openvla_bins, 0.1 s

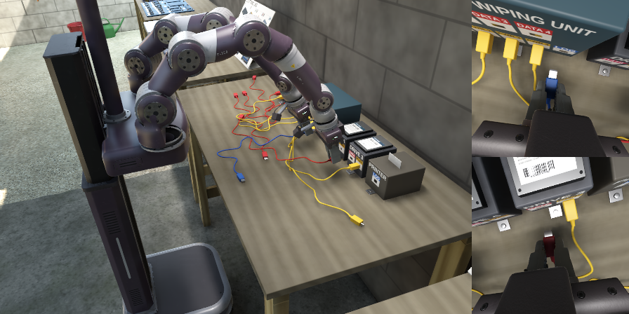R 311 -1 1186, 33 75 58, 22 53 -82, 16. L 253 -97 1337, 40 68 61, 34 51 -79, 16. Base. Camera 732, -6 -83 -55

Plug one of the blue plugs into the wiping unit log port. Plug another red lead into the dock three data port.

132 129 130 128 125 126 0 132 130 128 129 131 130 0 128 128 128
